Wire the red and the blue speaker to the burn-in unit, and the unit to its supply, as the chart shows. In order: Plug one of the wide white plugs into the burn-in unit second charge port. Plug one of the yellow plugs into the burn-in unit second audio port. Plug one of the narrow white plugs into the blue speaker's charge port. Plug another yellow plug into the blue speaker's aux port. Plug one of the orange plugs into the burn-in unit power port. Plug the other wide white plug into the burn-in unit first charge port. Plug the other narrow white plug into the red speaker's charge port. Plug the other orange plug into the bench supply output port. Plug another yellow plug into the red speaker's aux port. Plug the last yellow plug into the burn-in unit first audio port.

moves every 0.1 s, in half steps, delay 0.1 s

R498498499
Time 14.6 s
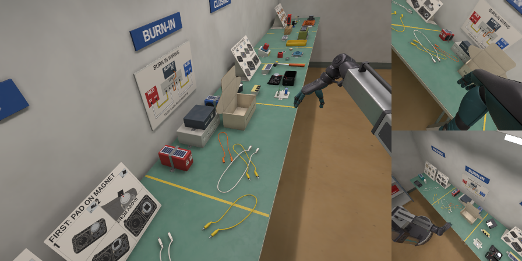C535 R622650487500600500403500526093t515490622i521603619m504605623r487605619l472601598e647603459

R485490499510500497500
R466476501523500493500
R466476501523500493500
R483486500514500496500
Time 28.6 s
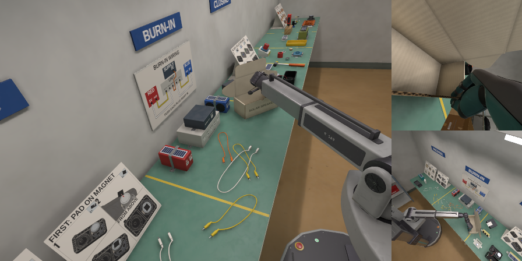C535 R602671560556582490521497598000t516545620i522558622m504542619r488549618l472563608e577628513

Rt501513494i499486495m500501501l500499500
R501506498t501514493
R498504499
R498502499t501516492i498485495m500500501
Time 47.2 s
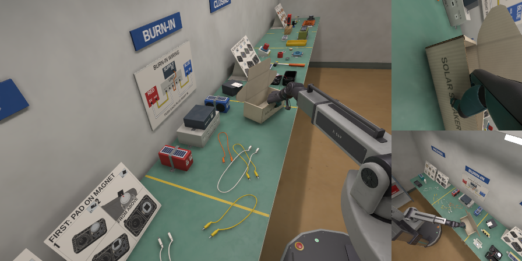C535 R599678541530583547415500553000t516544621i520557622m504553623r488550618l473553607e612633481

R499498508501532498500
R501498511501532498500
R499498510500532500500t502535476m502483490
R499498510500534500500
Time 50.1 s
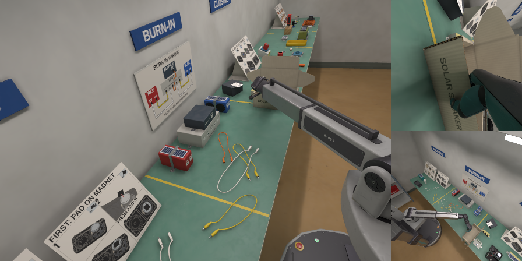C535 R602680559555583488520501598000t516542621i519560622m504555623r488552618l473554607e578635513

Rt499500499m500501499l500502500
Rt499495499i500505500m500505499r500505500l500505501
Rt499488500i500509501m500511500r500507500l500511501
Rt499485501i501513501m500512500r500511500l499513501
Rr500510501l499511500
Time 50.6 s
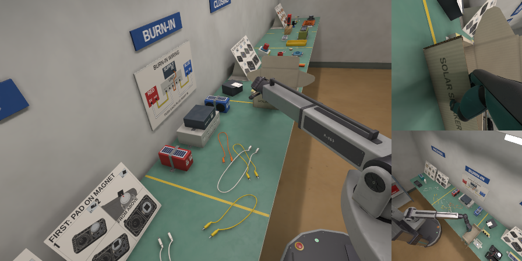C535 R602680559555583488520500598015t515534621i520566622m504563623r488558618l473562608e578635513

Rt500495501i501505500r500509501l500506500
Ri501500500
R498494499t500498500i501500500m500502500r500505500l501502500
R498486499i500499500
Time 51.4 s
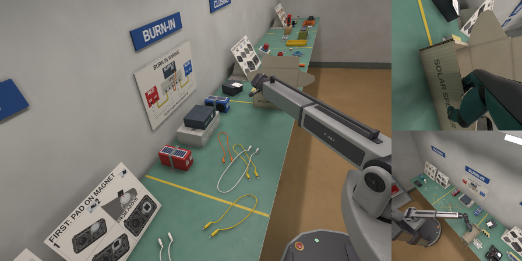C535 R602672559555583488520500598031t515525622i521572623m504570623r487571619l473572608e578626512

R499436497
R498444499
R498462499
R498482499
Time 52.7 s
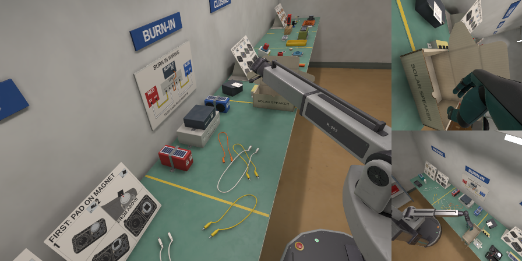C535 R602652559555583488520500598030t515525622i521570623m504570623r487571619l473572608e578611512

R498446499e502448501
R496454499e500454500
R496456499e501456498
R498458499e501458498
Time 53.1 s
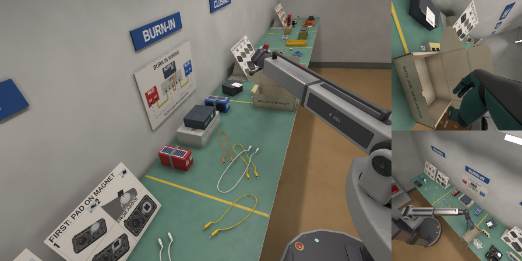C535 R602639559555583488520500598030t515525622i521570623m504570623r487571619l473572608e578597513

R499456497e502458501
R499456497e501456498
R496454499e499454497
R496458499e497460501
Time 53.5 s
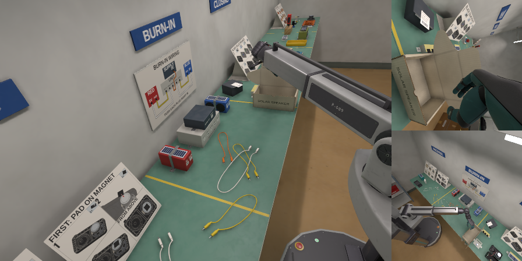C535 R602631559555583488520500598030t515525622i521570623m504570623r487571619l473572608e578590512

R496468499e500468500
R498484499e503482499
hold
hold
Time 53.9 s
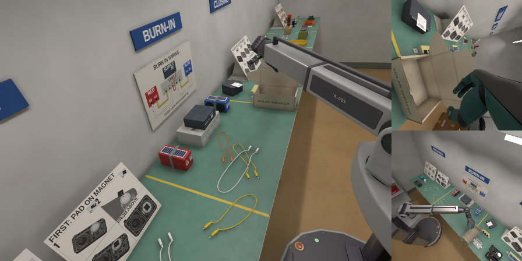C535 R602626559555583488520500598030t515525622i521570623m504570623r487571619l473572608e578583512

hold
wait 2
Rt500499501i500502501m500499500
Rt500491502i499511500m500491496r500495498
Rt500479502i497523498m501480487r501483491l503487498
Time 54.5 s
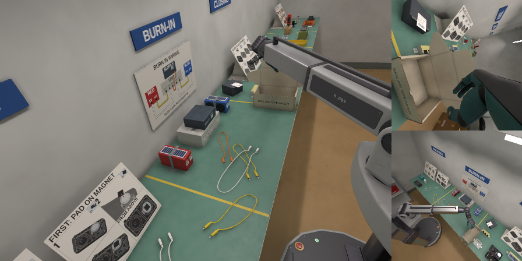C535 R602626559555583488520500598031t515525622i521571623m504570623r487571619l473572608e578584512

Rt500471500i495528495m502473476r503467474l507469487
Rt501474498i496522495m501479474r503468466l508464470
Rt500484498m501489481r502481475l505476468
Rm501494488r501494488l503490479
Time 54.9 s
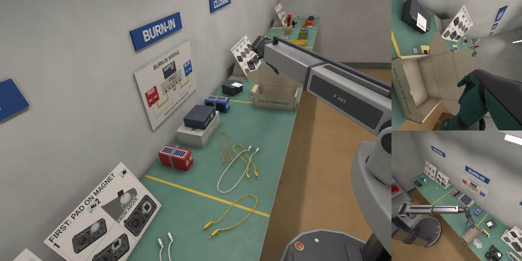C535 R602626559555583488520500598059t515497623i517599620m505543600r490539596l478542596e578583512

Rm501496493r501498496l502498492
Rr501498493l502499495
R492502487497496497500t500504500i499497501l501500496
R483510469491488495500t500508500i499494502
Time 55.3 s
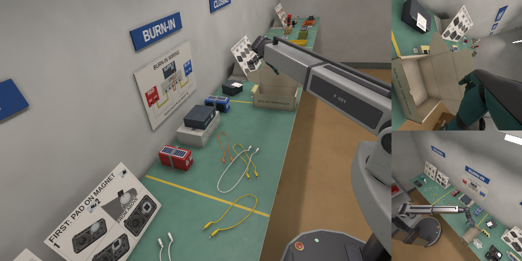C535 R602626559555583488520500598065t515490622i516603619m506537588r491532582l482532574e578583512

R473520449484476490500t500510500i499491503
R466526433478466484500t500510500i500490503
R463530422473458480500t500511500i500489502
R463530417470454477500t500511500i500489502
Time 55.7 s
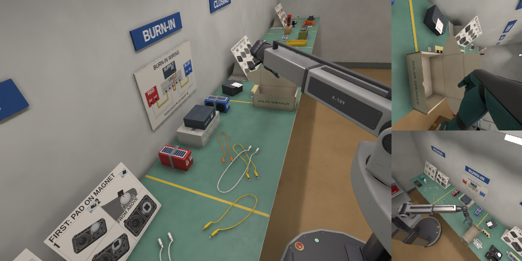C535 R597631547565575490500513599048t515502622i515593622m507536587r492531578l482532571e574588498

R460530419468452476500t500510500i500490501
R461530423468452476500t500507500i500491501
R464530426469452474500t500506500i500491500
R468528428469452474500t500504500i500490500
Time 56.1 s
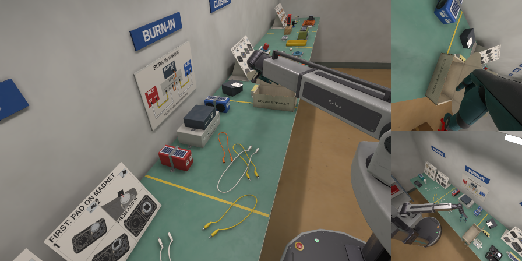C535 R591636532578563499473534590032t515512622i515581623m507536587r492531578l482532571e570592486

R469526430469452474500t500505500i500492500
R468526432469452474500t500507500i500493500
R470526433469452474500t500508500i500493500
R472524433469452474500t500507499i500494499
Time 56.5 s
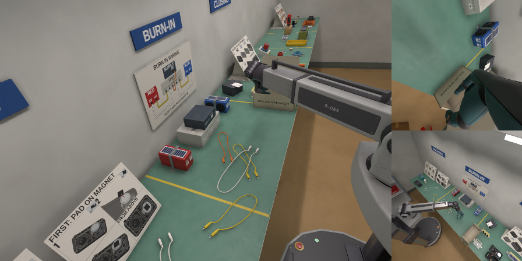C535 R584641517586548517453560565020t515519622i515571623m507536587r492531578l482532571e566597471

R474524434469454474500t500508500
R475524437469454474500t500504500i500498500
R475524438469454473500t500504500i500500501
R475524438467454472500t500503500
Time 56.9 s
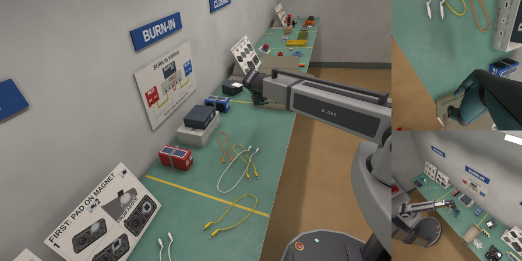C535 R578647502583537541451583526008t515528622i515565623m507536587r492531578l482532571e561603455

R475522437467454474500t500506498i500497499m500500499
R476522439467454474500t502516495i502486497m500498496r500499496l501499497
R478522440465456471500t500503499i500497500m499500500r500500499l501500500
R476522441465456471500t501508497i501491498m500499498r500500497l501500498
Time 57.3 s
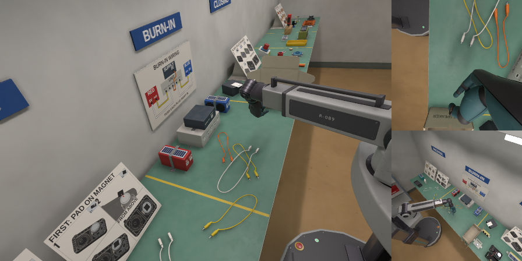C535 R573651491574533559464593494000t515535620i516560622m507536586r492531578l482532570e558605446

R476522441465456473500t499492503i499508502m500501502r500501501l500501502
R478520442465456473500
R478520442463458472500
R476522441463458472500l500500501
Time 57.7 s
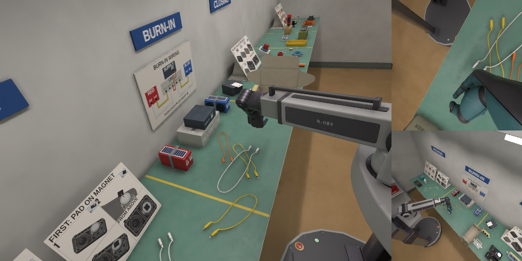C535 R567656477556537574496591458002t515533622i516563622m506536586r492532578l482533570e553610434

R476522441461458472500
R476522441461460472500
R476522441460462474500
R475524438458462473500
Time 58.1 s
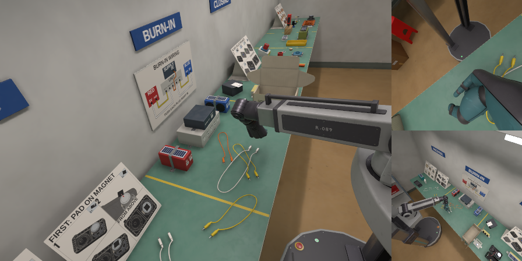C535 R562662464541549577530573438004t515531622i516564623m506536587r492532578l482532570e547614425

R473526438457462472500
R471526437457462472500
R470528435456462474500
R468532432456464474500
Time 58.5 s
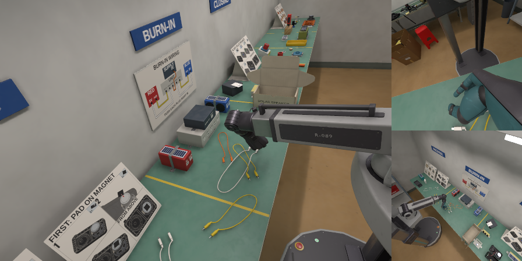C535 R556667450530565570561543433004t515531622i516564623m506536587r492532578l482532570e539620417

R470534435459468478500
R470536439463474479500
R474534451472480484500
R482532466482488492500
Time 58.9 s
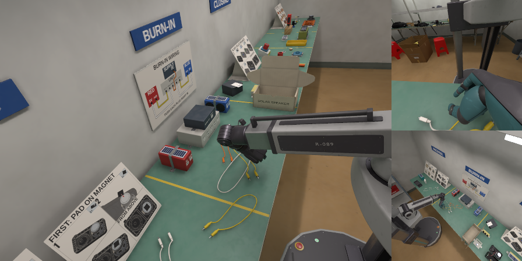C535 R550674437527578557579516441004t515531622i516564623m506536587r492532578l482532570e533626410

R489522482491496497500
hold
hold
R499500502
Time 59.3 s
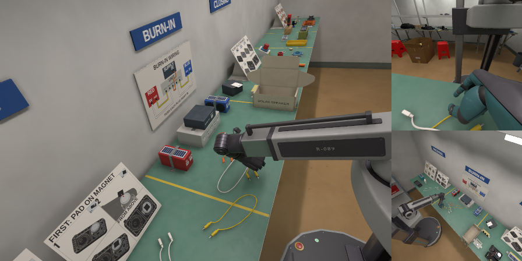C535 R548679431528581552583507444004t515531622i516564623m506536587r492532578l482532570e530631407

hold
hold
R499502504
hold
hold
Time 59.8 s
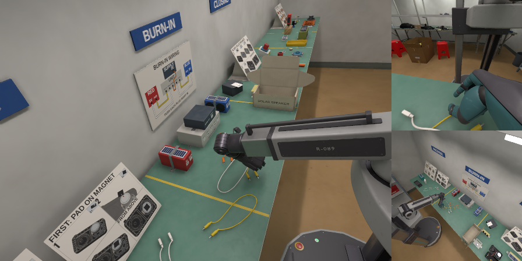C535 R548679432528581552582508444004t515531622i516564623m506536587r492532578l482532570e530631407

hold
B502495500
B507484500
B513470500
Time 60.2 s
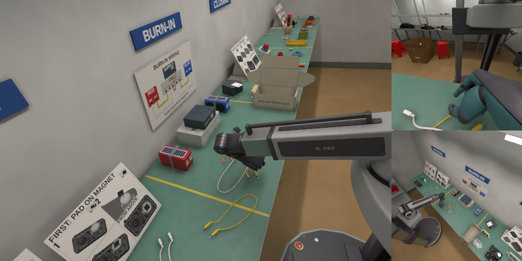C535 R548679433528581552582508444004t515531622i516564623m506536587r492532578l482532570e530631408

R497502508498500499500 B518460500
B521455500
B520456500
B516463500
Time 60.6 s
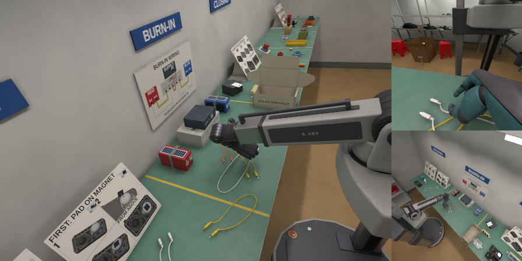C535 R544679455528581551583507444004t515531622i516564623m506536587r492532578l482532570e526631430

B511476500
hold
hold
hold
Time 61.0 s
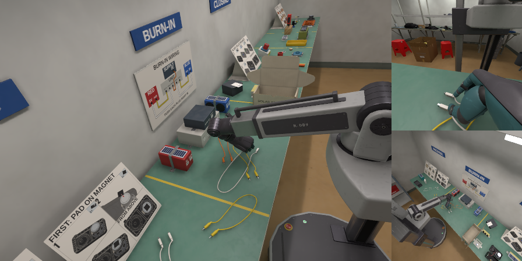C535 R543679461528581551582507444004t515531622i516564623m506536587r492532578l482532570e525630437

hold
hold
hold
hold
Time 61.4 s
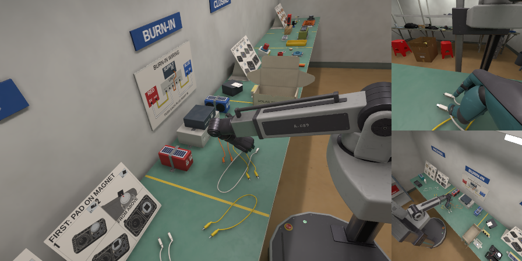C535 R543679461528581551583507444004t515531622i516564623m506536587r492532578l482532570e525630437

R501514509
R504528518
R507538523500502500500
R509542524
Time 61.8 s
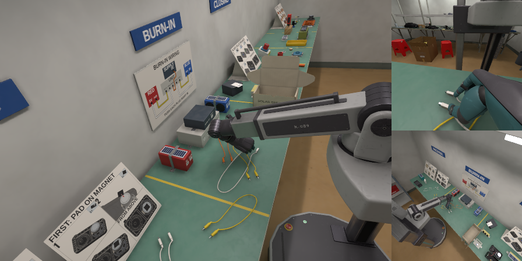C535 R544683463528581551582507444004t515531622i516564623m506536587r492532578l482532570e525633439

R507540522
R505532516
R502526511500500500500
R502520507
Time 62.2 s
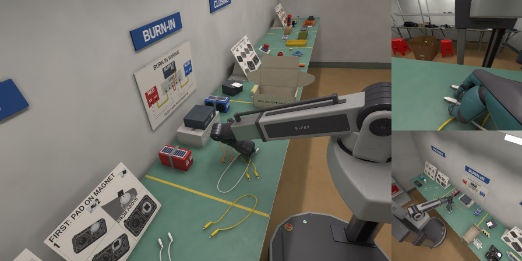C535 R546692468528581551582507443004t515531622i516564623m506536587r492532578l482532570e526641443

R501512504
hold
Ri499502500
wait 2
Ri498502500
Ri498503500
Rt499501499
hold
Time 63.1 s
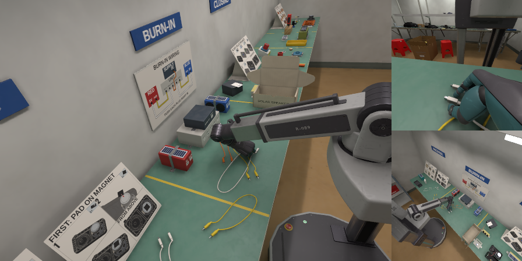C535 R546692468529581551582506443004t515531622i516563622m506536587r492532578l482532570e526642443

hold
Ri498504500
Rt500500501i499500500
Rt500504501i500496500
hold
Rt500505500i501495499
Rt500506499
Rt499506499
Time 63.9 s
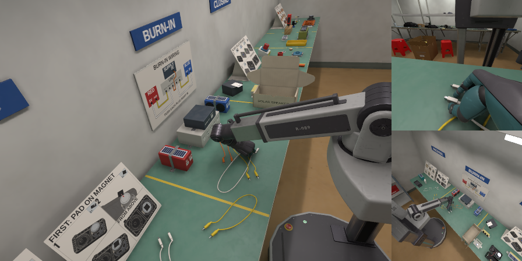C535 R546692468529581551582507443000t517534622i517561622m506536587r492532578l482532570e526642443

Ri500499500
Rt498506499i499501500
hold
Rt498506499i500497499
Rt498506499i500496499
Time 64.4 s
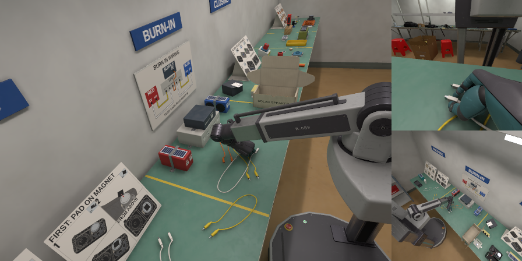C535 R546692468529581551582507443000t517536622i516561622m506536587r492532578l482532570e526642443

Ri500497499
Rt498506499i499502500
hold
Ri499503500
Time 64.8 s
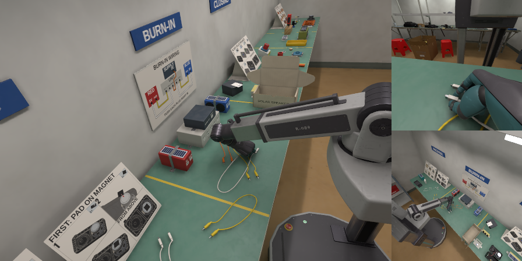C535 R546692468529581551582507443000t517539623i516562622m506536587r492532578l482532570e526642443

Rt498505499i499503501
Rt498502499i499508501
Rt500514494i501495499m500499498r500499498l501500499
Rt502526486i503483494m500498496r500499496l501499496
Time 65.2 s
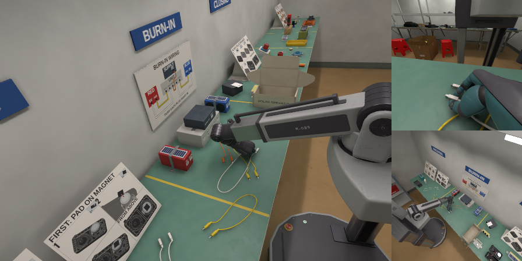C535 R546692468528581551582507443000t517539623i516562622m506537587r492532578l482532570e526642443

Rt503532481i504473489m500498496l502499496
Rt503530482m500498496r500499496l502499496
Ri503475489m500498496r500499496l502500496
Rt503528483m500498496r500499496l501499496
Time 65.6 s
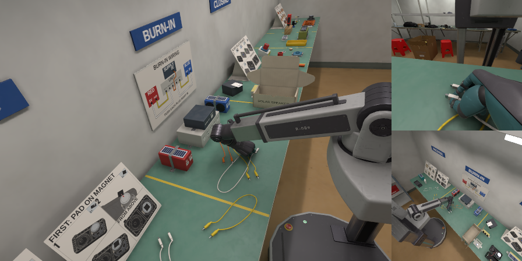C535 R546692468529581551582507443000t517543621i518561622m506536584r492530574l483531565e526642443

Rm501498496r500499496l501499496
Rm501498496r500499496l501499496
R501506504t502526486i502477491m501499496r500499496
R501498504t501522488i501480493m500499496r500499496l500500498
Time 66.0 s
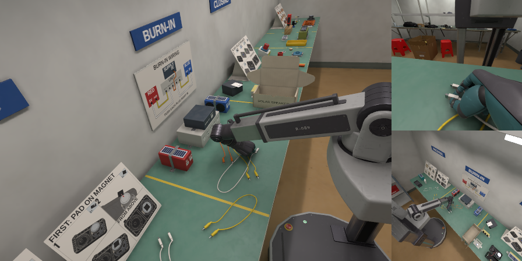C535 R546692468529581551582507443000t518544621i519561622m507535582r492529569l484530560e526642443

R501486504t501520490i500483494m500499496r500499496l500501498
R499470502t501515493i500487496m500499496r500500496
R497454501t500506498i501495499m500499496r500500496l500501498
R500440500t499503499i500497499m500499496
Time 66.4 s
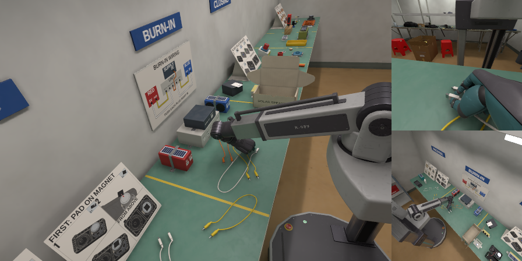C535 R546688468528581551582507443000t517544621i517562622m506535580r492528566l483531557e526639444

R499434502t500505498i500495499m500499496
R499444502t501507497i501493498m501499496
R499458502t501509496i501491498m501499496l501500501
R497476501t501510496i501490498m500499496
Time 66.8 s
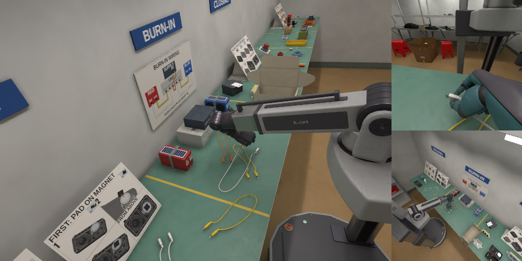C535 R546674468528581551582507443000t517543621i516563622m507534575r492528564l483531556e527626443

Rt500504498i500496499m500499496
Rt500503499i501497499m500499496
R500502500m500499498r499501499
Rl500500502
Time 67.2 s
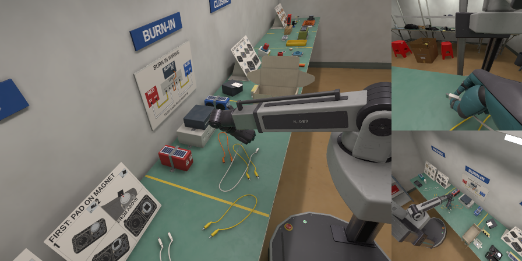C535 R546673468528581551582507443000t517542621i516563622m507533571r492529564l483531556e527626443

hold
hold
R496500507506508506500r500500499
R493502514514518513500
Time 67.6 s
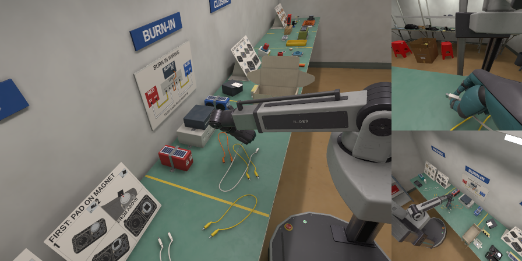C535 R546673468528581551582508443000t517542621i516563622m507533571r492529564l483531557e527626443

R492502518520526522500
R488504521523532527500
R488504523526538530500i500496499
R490502524527544532500t501506498i501494499
